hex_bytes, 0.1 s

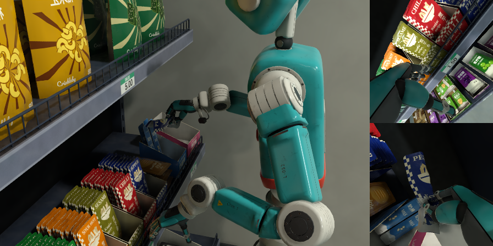R -41 471 1078, -47 87 17, -86 -49 12, 0, tips 14 34 79, 15 43 85, 3 32 81, -9 29 80, -18 31 72. L -29 590 712, 0 100 0, 96 0 -28, 63, tips 10 8 81, 14 -69 82, 3 -70 83, -8 -70 80, -19 -69 68. Camera 657, 0 40 92, 100 0 0

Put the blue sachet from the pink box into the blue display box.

8948318087C17C76A5FE1800800800800800800800800800800800800800800800800800800800800800000800800800800800800800800800800800800800800800
